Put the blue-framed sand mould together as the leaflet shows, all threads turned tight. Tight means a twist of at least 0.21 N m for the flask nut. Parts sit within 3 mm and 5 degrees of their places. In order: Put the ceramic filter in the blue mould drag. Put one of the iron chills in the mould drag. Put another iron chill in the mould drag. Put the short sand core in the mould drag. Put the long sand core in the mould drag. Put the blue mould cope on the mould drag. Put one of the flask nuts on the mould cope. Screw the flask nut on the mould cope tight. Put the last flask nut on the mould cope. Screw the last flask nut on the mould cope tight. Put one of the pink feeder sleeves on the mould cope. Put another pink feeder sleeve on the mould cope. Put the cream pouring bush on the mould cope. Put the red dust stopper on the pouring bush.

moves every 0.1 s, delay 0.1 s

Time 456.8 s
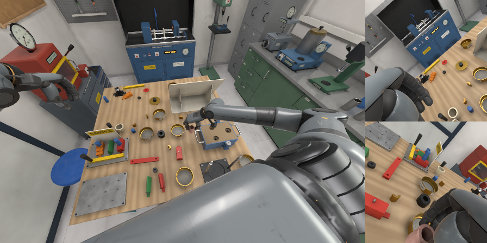C554 R521660355499600500400499510026t516524624i525567625m506567624r486543556e605572301 L404575327500600500513500401026t516475624i525432624m506432625r487460567e374559223 E478554

R552500512500492499500
R550500512500492500500
R548501511500493500500
R538501509499494500500
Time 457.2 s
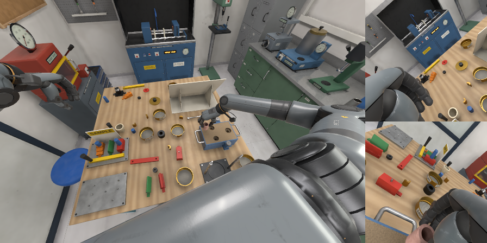C554 R541660360500600501400500500026t516524624i525567625m506567624r486543556e608568299 L404575327500600500513500401026t516475624i525432624m506432625r487460567e374559223 E478554

R526500506500496500500
R513500503500498499500
hold
hold
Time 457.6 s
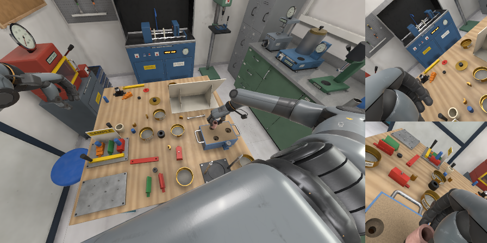C554 R553660363500600500400500493026t516524624i525567625m506567624r486543556e608568297 L404575327500600500513500401026t516475624i525432624m506432625r487460567e374559223 E478554

hold
hold
hold
R501503500
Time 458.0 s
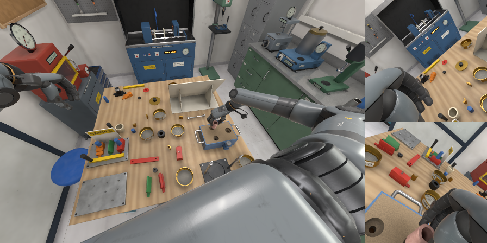C554 R553660363500600500400500493026t516524624i525567625m506567624r486543556e609568298 L404575327500600500513500401026t516475624i525432624m506432625r487460567e374559223 E478554

R501506500
R501507500500500501500
R501507501
R499507502
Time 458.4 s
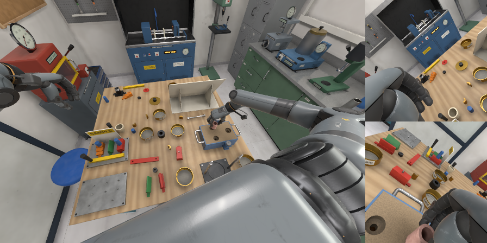C554 R554663363499600500400499494026t516524624i525567625m506567624r486543556e608571298 L404575327500600500513500401026t516475624i525432624m506432625r487460567e374559223 E478554

R497507502
R497506502
R497505501
R498504501
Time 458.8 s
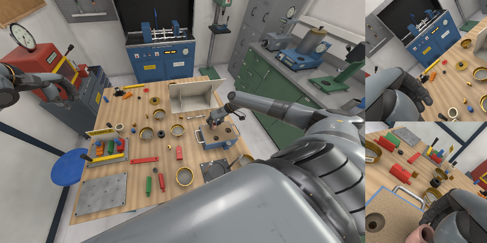C554 R552665364499600500400499493026t516524624i525567625m506567624r486543556e606573298 L404575327500600500513500401026t516475624i525432624m506432625r487460567e374559223 E478554

R499503501
R499503501
R500503500
hold
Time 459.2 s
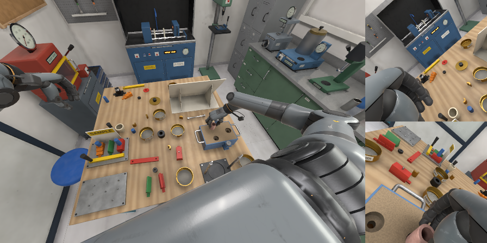C554 R552667364499600500400499493026t516524624i525567625m506567624r486543556e606574299 L404575327500600500513500401026t516475624i525432624m506432625r487460567e374559223 E478554

hold
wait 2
Rt503514497m500495499
R501500499
Re500497503
